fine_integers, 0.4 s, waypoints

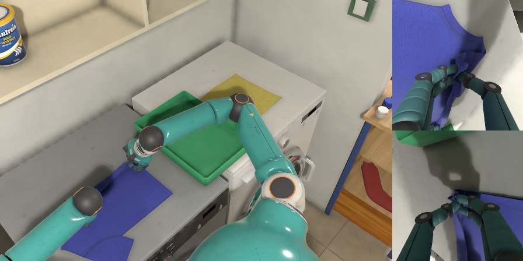R 587 -103 35, 52 2 -85, -85 -2 -52, 0, tips 0 -4 142, 12 7 144, -12 7 145. L 544 142 39, 53 2 -85, 79 36 50, 0, tips 0 6 142, 12 -7 144, -12 -7 144. Base. Camera -121 309 1003, 48 -49 -72, -72 -69 -1
58692,-10321,3503,-19314,18800,-5308,0,0,-426,14176,1152,656,14442,-1152,681,14468,54428,14194,3854,14938,21891,4497,0,0,617,14218,1152,-696,14404,-1151,-655,14388,0,0,0

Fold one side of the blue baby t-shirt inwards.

58647,-10281,3345,-19325,18811,-5310,0,0,1545,12965,1152,-1014,13607,-1151,-1007,13633,54330,14284,3612,14877,21894,4509,0,0,-1350,13069,1152,949,13610,-1152,928,13588,-8,-9,0
